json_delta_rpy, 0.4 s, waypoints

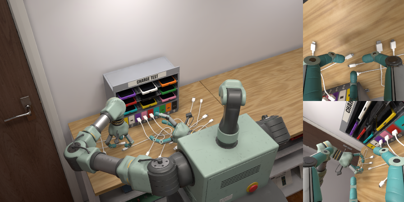R 436 50 171, 82 57 -1, -1 -1 -100, 110, tips 0 -63 147, 55 31 147, -55 32 147. L 508 216 51, 0 0 -100, -8 100 0, 46, tips 0 31 133, 27 -16 133, -27 -15 133. Base. Camera -544 495 1253, 69 -30 -66, -42 -91 -3

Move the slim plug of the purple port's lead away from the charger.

{"right": {"position": {"x": 0.3, "y": -0.1, "z": -0.1}, "thumb": {"thumb_x": 0.0, "thumb_y": 0.1, "thumb_z": 0.0}, "index": {"index_x": 0.3, "index_y": 0.1, "index_z": 0.0}, "middle": {"middle_x": -0.6, "middle_y": 0.1, "middle_z": 0.2}}, "left": {"position": {"x": 1.9, "y": -10.7, "z": -48.5}, "rotation": {"roll": -0.2, "pitch": -0.4, "yaw": -1.0}, "grip": 0.22, "thumb": {"thumb_x": 0.0, "thumb_y": -8.0, "thumb_z": 0.0}, "index": {"index_x": -7.6, "index_y": 4.5, "index_z": 0.0}, "middle": {"middle_x": 7.6, "middle_y": 3.9, "middle_z": 0.0}}}
